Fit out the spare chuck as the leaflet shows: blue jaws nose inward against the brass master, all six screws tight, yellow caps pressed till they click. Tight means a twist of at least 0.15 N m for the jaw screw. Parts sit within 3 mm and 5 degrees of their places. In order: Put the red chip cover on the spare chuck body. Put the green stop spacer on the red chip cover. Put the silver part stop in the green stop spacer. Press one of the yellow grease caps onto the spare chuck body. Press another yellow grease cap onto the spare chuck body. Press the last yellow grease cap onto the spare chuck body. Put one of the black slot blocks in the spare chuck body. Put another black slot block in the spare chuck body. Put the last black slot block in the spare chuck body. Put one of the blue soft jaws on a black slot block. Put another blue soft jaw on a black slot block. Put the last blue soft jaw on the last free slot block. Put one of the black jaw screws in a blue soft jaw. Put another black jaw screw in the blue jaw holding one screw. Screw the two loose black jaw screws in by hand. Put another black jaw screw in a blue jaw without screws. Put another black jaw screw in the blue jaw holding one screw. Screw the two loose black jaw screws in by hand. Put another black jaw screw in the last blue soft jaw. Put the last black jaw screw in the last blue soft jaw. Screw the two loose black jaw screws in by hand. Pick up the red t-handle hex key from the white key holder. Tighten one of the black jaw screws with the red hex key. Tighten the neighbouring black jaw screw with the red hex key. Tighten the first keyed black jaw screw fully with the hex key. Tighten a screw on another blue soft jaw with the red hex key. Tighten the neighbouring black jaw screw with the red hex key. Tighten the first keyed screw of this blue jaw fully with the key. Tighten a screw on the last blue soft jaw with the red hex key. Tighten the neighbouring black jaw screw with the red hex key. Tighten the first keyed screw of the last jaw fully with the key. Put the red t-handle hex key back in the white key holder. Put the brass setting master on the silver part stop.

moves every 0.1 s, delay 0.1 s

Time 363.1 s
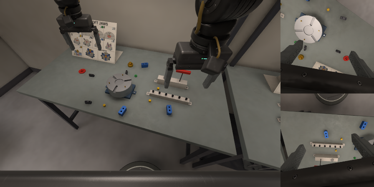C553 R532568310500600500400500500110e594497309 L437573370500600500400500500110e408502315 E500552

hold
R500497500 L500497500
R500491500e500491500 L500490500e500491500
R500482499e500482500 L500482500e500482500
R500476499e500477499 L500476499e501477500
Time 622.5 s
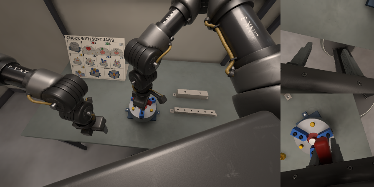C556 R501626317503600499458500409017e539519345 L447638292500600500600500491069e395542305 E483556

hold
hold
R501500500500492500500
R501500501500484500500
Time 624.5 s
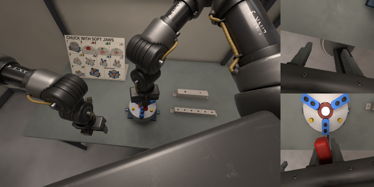C556 R501622317499600504594500534017e540515344 L447638292500600500600500491069e395541305 E483556

R500499499500444500500
R500500499500443500500e507502502
R500500499500443500500
R500499499500444500500
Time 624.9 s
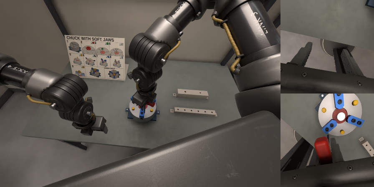C556 R500622317496600502539500592017e543516345 L447638292500600500600500491069e395542305 E483556

R500499499500443500500e505503501
R500499499500444500500
R500499499500444500500
R500500499500444500500e500501500
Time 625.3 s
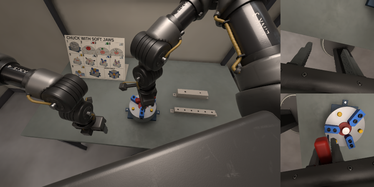C556 R501621316496600499458500591017e546517346 L447638292500600500600500491069e395542305 E483556

R500500500500448500500
R500499499500452499500
R501499499500463499500
R501500500500475500500
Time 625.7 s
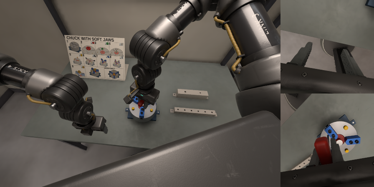C556 R501621316499600496408500538017e545517346 L447638292500600500600500491069e395542305 E483556

R500500500500487500500
hold
hold
hold
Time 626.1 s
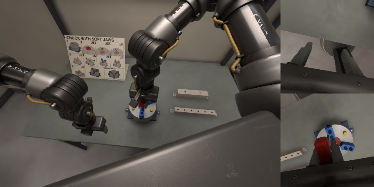C556 R501621316499600496403500522017e544518346 L447638292500600500600500491069e395542305 E483556

R499502499500489500500e496499499
R498505499500477501500
R497506499500471501500
R498507499500472500500
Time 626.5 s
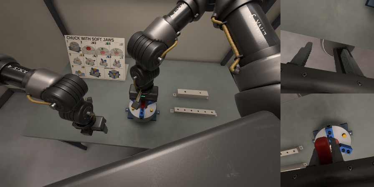C556 R500623316500600496400500501017e543519346 L447638292500600500600500491069e395542305 E483556

R499508499500481500500
R499507499500494500500
R498504499500513500500
R498501499500529500500e498500499
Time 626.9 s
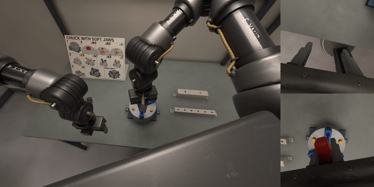C556 R500626316501600496402500481017e541522346 L447638292500600500600500491069e395542305 E483556

R497500499499536500500
R497500500499535501500
R498500501500525501500
R498500500500512500500
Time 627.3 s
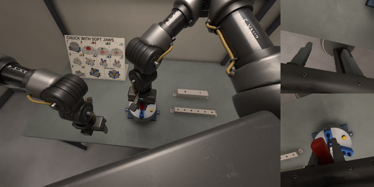C556 R499626316499600496403500525023e541522347 L447638292500600500600500491069e395542305 E483556

R498500500
hold
R498500500500503501500
R499500500500492501500
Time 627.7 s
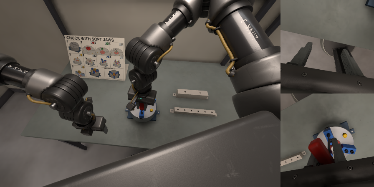C556 R499626316499600496404500527023e541522346 L447638292500600500600500491069e395542305 E483556

R500500500500479501500
R501500500500472501500e500497499
R502500500500473500500
R502499500500484500500
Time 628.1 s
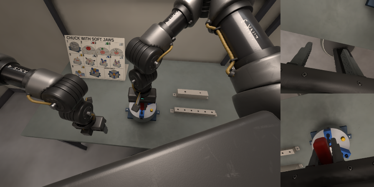C556 R499626316500600496400500495017e541521346 L447638292500600500600500491069e395542305 E483556

hold
R500496500
R500493500501502500500
R500491501500509500500
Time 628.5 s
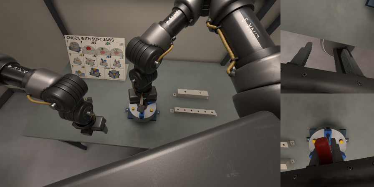C556 R499625316500600496401499486017e541520346 L447638292500600500600500491069e395542305 E483556

R500490502500520500500
R499493504500534500500
R499497505500545500500
R499499506500551500500e506499501
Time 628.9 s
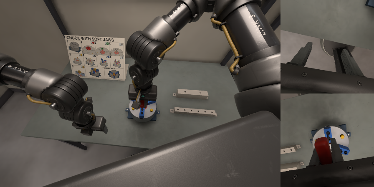C556 R499622317499600496403500523017e544519346 L447638292500600500600500491069e395542306 E483556

R499499506500553500500e505497500
R499499506500555501500e505498500
R500499506500554501500e504499500
R500498506500550500500
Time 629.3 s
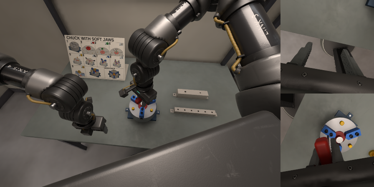C556 R499622320496600498448499585017e546518346 L447638292500600500600500491069e395542305 E483556

R500499506500546500500
R499499504500536500500
R499499502500524500500
R500499501500513500500
